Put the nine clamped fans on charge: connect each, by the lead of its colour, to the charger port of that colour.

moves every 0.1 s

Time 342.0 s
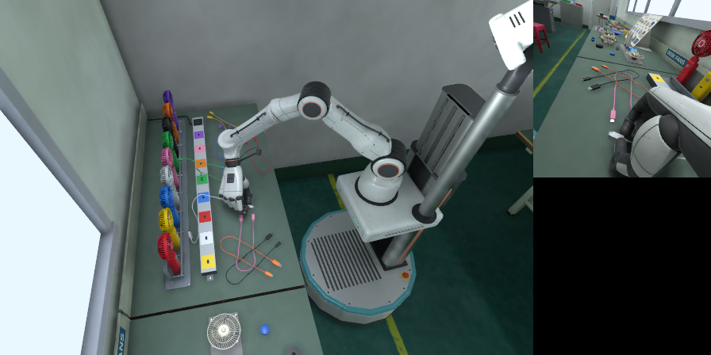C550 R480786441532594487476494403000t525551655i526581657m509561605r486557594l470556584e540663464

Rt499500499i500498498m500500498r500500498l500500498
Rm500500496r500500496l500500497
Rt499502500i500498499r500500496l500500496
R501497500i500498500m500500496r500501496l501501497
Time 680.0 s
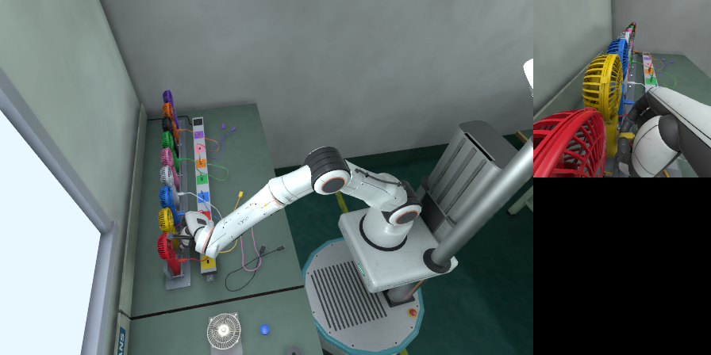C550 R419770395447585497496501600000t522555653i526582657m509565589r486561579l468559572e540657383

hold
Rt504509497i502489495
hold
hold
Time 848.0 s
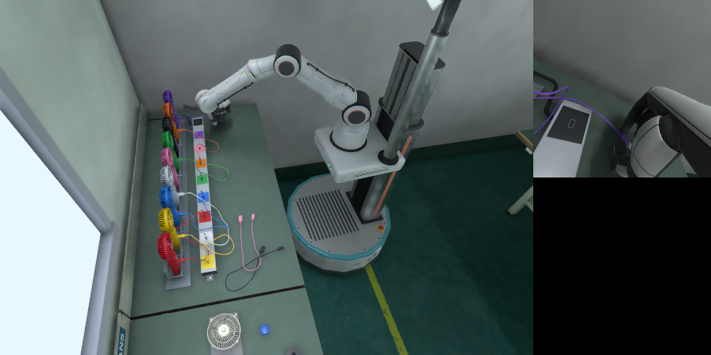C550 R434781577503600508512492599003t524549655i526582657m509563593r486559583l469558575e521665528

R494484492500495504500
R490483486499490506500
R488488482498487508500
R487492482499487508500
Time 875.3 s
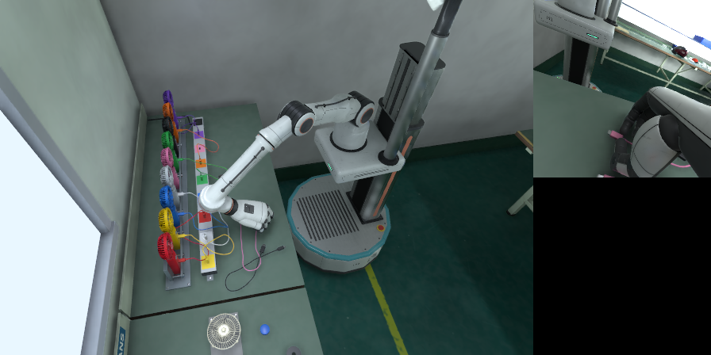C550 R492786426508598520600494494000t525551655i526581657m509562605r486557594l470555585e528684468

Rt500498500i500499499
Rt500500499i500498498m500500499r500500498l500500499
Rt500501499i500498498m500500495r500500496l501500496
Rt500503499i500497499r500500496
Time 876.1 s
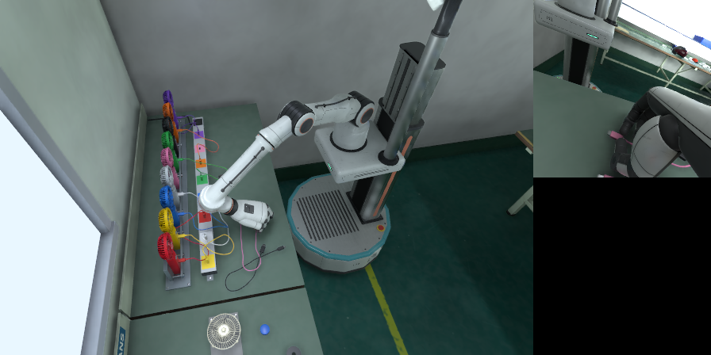C550 R492786426508598520600494494000t525551654i526580656m509562598r486557587l470556579e528684468

Rt500503499m500501497r500501497
R501497501
R501496501r499502498
R501495501
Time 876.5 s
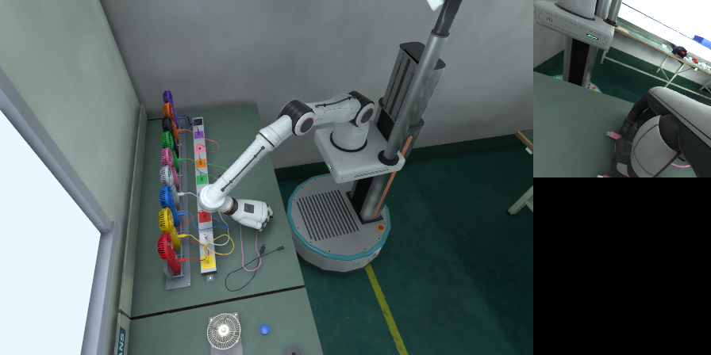C550 R492785426508598520600494494000t524552654i526580656m509563595r486559584l470557577e528684468

R501495501r499501500
R500490501t500502499m500500501r500500501
R500486501l501500501
R501489501m500499502r500500501
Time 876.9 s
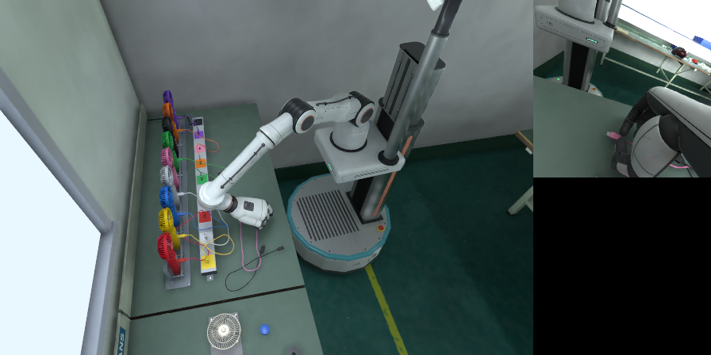C550 R491781426507598520600494494000t524552654i526580656m509563595r486559585l470557577e529682468

R501496501
hold
hold
R498489504
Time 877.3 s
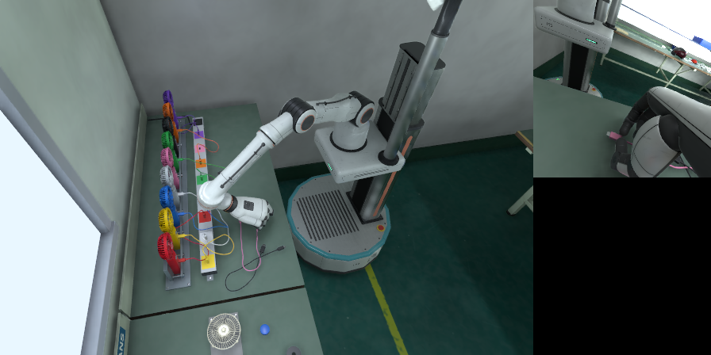C550 R492781426508598520600494494000t524552654i526580656m509562596r486559585l470557577e529681468

R493479508500502500500
R486475514498507502500
R481479519496512504500
R480483521495515505500
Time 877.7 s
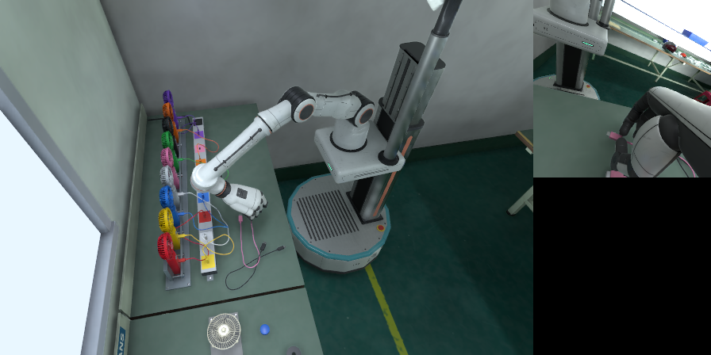C550 R484771432506599515598497481000t524552654i526580657m509562596r486559585l470557577e528674475

R482488519494516505500
R483490518494516505500
R483491518494516506500
R482493518494516506500
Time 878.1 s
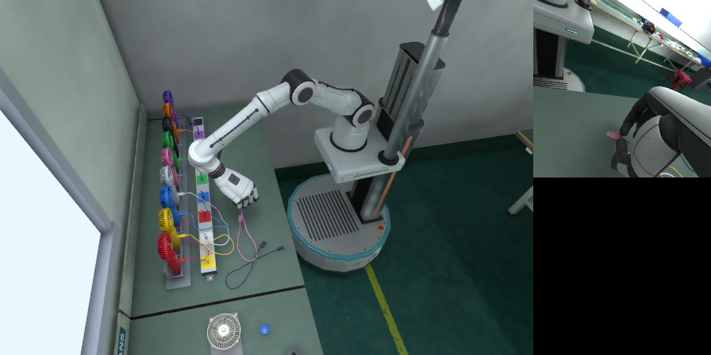C550 R476767439501600506590502457000t524552654i526580657m509562596r486559585l470557577e529664485

R482494518494516506500t501502499m500501499
R482495518494516506500r500500499l500500499
R482495519494516506500
R482496519494516506500m500500499
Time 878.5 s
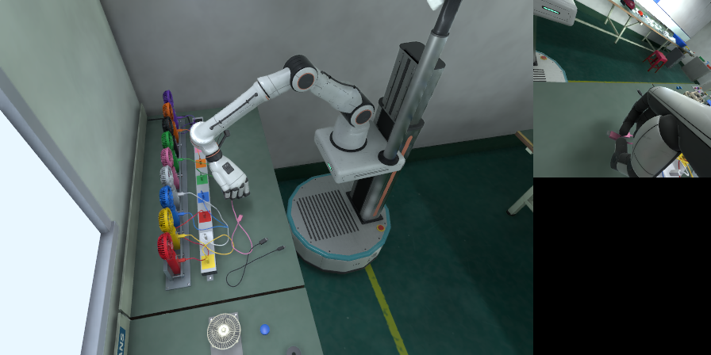C550 R468766445494600499579504438000t525552654i526580656m509563595r486559585l469557577e530657495

R482497519494516506500
R482498518494516506500
R482499518494516506500
R483500518494516506500
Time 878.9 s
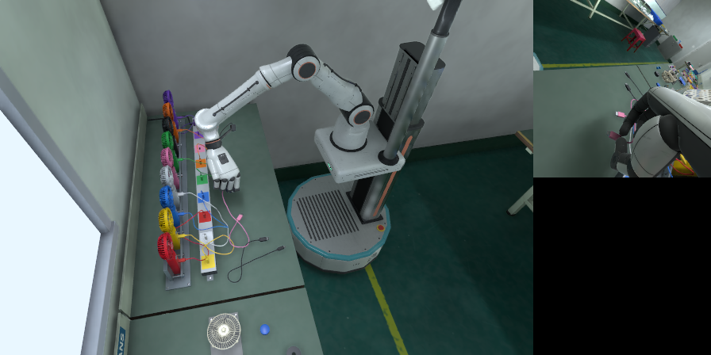C550 R458766453484598492558503418000t525552654i526580656m509562595r486559585l469557577e533652503

R483501518495516506500
R483502518495516507500
R483503518494516507500
R482505518494516506500
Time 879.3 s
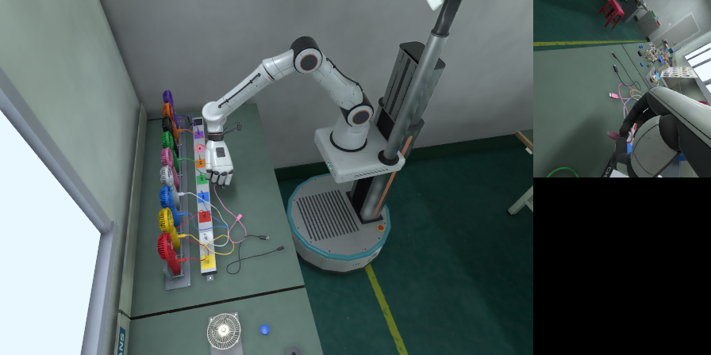C550 R449767461473596489535499406000t525552654i526580656m509562595r486559585l469557577e535648509

R482507518494516506500
R483512517496512505500
R485516516498508503500
R489517510499504502500
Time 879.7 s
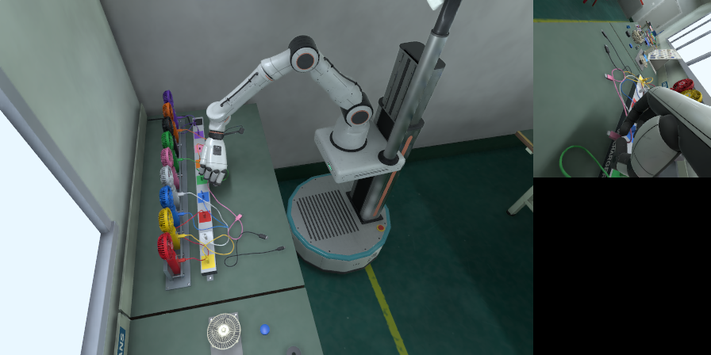C550 R441773468467594489519496402000t525552654i526580656m509562595r486559585l469557577e534649514

R495514505
R499508502i500498500
Rm500500501
Rr500500501l501500501
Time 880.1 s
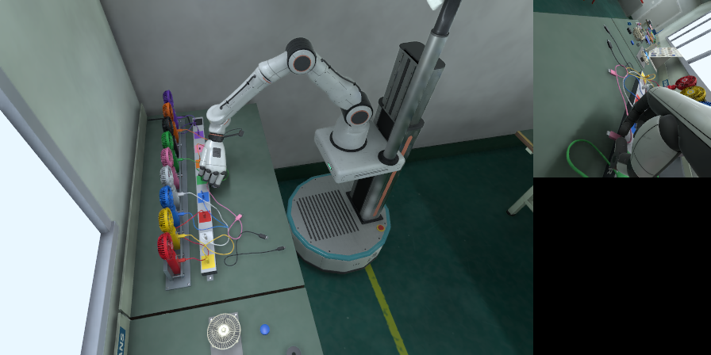C550 R440777469466593489519496402000t525552654i526579657m509562595r486559585l469557577e531652514

hold
Rm500500501
Ri500498499
R501499499
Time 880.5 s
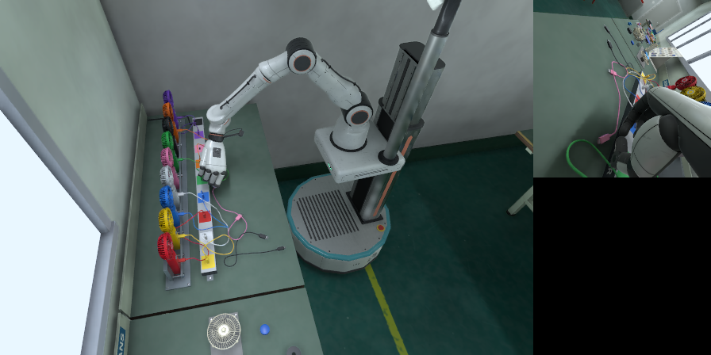C550 R440776469466593489519496402000t525554653i526578657m509562596r486559585l470557578e531651514

Ri500498499
Rt499501500
Rt499503501i500496500m499500510r500498508l500498507
hold
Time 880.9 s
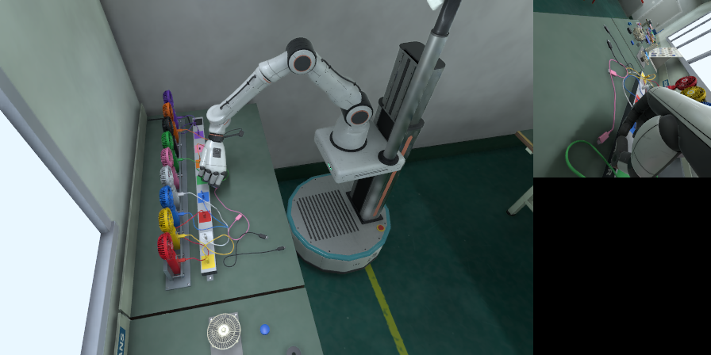C550 R440776468466593489519496402000t524555654i526576656m509562598r486558587l470556579e531651514

Rt500503501
R501499499499500498500t500494501i499509500
R503501499499499495500t500488501i498513499
R504502499498499492500t500489500
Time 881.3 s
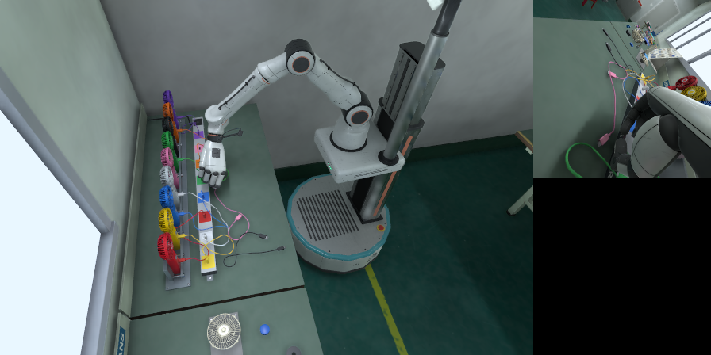C550 R441777468471595488520494402004t524548655i525585656m509562606r486557593l469555584e530653514

R504503498497498488500i499506500
R503503498497498486500
R503503498497498484500
R504503499497498485500
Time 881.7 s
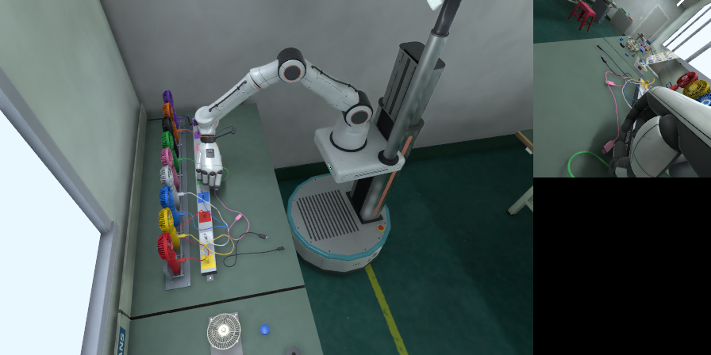C550 R443778466492598483521485403010t524544655i525588656m509562606r486557593l469555584e523661514

R504503499497498487500
R503502499498498489500
R503503498498499492500
R503502498499499495500
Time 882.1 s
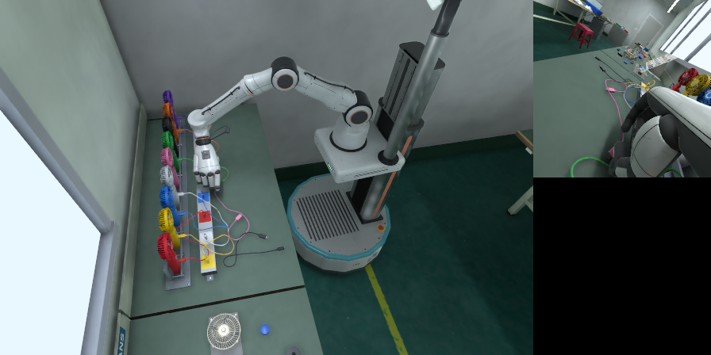C550 R446780465507598481520479404010t524544655i525588656m509562606r486557593l469555584e517670514

Ri501500500
hold
hold
Ri499500500
R501502501499501500500
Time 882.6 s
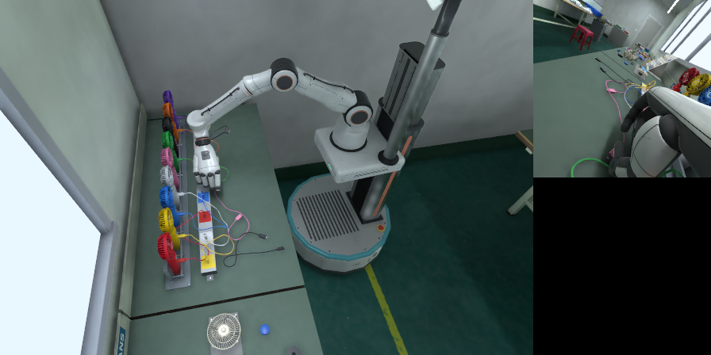C550 R446780465508598481521479404010t524544655i526588656m509562606r486557593l469555584e517671514

R501507501
R500510501
R500508500
R503503499
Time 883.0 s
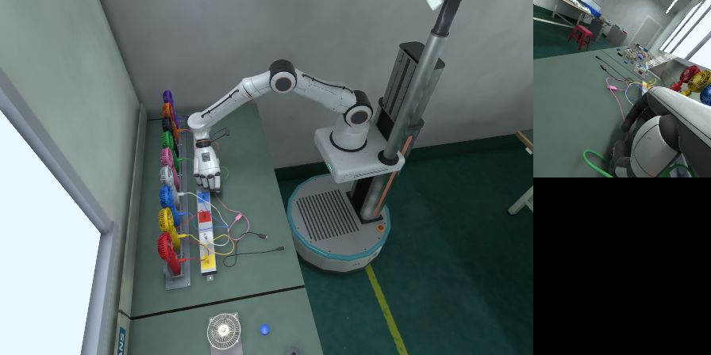C550 R445783465508598480520479404009t524545654i525588656m509562606r486557593l469555584e516673514

R508502498
R511502497
R512502497499500500500
R513502497t501498502
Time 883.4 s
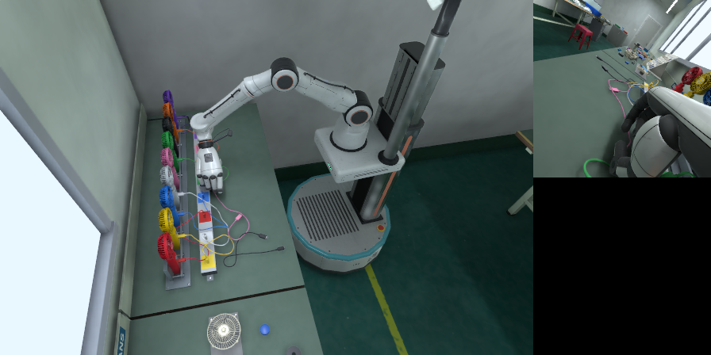C550 R448783465508598480520479404008t524546654i525588656m509562606r486557593l469555584e517670514

R513502497
R512501497
R511499497
R511498497
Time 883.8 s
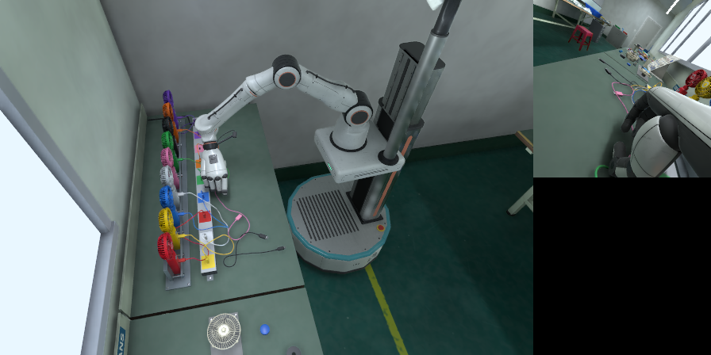C550 R454784463508598479520478404010t524544655i525588656m509562606r486557593l469555584e519667513

R512499498
R513499499t500500499
R513498500t500501499
R512498499
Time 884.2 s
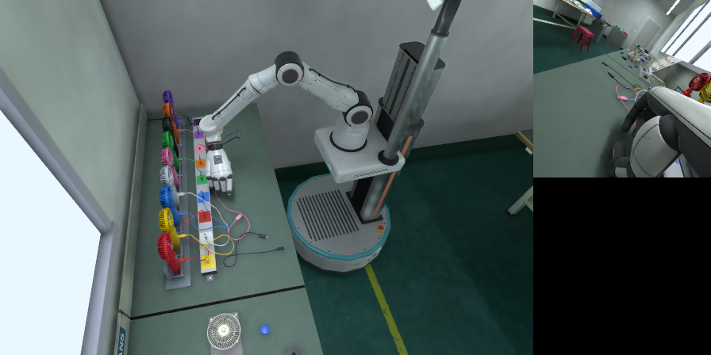C550 R459784462508598479520478404010t524544655i525588656m509562606r486557593l469555584e522663513

R512500499
R512499499
R512499500
R512499499
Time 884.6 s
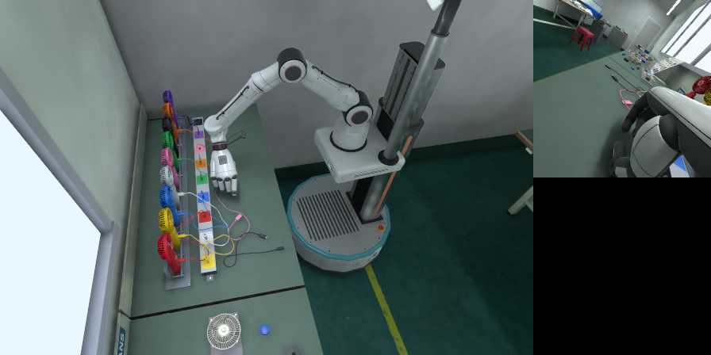C550 R464784462508598479520478404009t524545655i525588656m509562606r486557593l469555584e524660513

R512499499
R510497500
R506493500
R501487500
